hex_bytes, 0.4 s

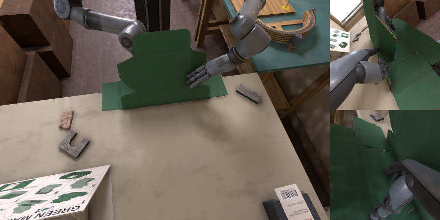R -40 699 520, -4 100 1, 80 4 -60, 93, tips 17 -8 123, 29 101 125, 6 103 125, -18 102 121. L 196 624 471, 8 100 2, 98 -8 16, 50, tips 35 -81 93, 33 -141 99, 6 -154 100, -22 -144 97. Base. Camera 1520, 1 89 46, 100 -1 0

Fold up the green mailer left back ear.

7FD7FE81380080080004F800800800800800800800800800800800800561B278537228147D37B4800800800800800800800800800800800800800800800
